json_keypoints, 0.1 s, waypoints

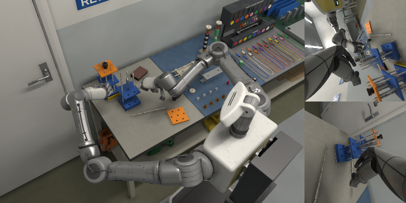R 631 -40 138, 23 -36 -90, 85 53 0, 9, tips 17 32 122, 18 69 124, 7 47 80, -11 44 71. L 732 190 259, 62 -71 -34, 75 66 -1, 8, tips 17 -33 122, 18 -69 124, 7 -46 80, -11 -43 71. Base. Camera -166 670 1362, 46 -42 -78, -67 -75 1
{"right": {"points": [603.4, 2.8, 246.6, 618.3, -48.1, 138.1, 643.0, -32.8, 138.1], "thumb": [16.7, 32.5, 121.9], "index": [18.2, 68.5, 123.9], "middle": [6.9, 46.9, 80.0], "ring": [-10.8, 43.8, 71.1]}, "left": {"points": [658.2, 274.8, 300.6, 743.1, 199.3, 259.3, 721.6, 180.5, 259.5], "thumb": [16.8, -32.8, 122.0], "index": [18.3, -68.6, 124.1], "middle": [6.6, -46.4, 80.3], "ring": [-10.9, -43.5, 70.9]}, "base": [0.0, 0.0, 0.000]}

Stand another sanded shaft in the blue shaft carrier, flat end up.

{"right": {"points": [603.0, -13.4, 231.6, 602.6, -52.5, 117.3, 629.1, -42.6, 117.3], "thumb": [16.9, 32.4, 121.9], "index": [18.2, 68.2, 123.8], "middle": [6.8, 46.8, 78.9]}, "left": {"points": [658.2, 274.3, 301.3, 743.1, 199.2, 259.5, 721.3, 180.1, 259.6], "thumb": [16.8, -32.4, 122.1], "index": [18.1, -68.2, 124.0], "middle": [6.4, -46.8, 79.9], "ring": [-10.9, -43.5, 71.0]}, "base": [0.0, -0.3, 0.000]}
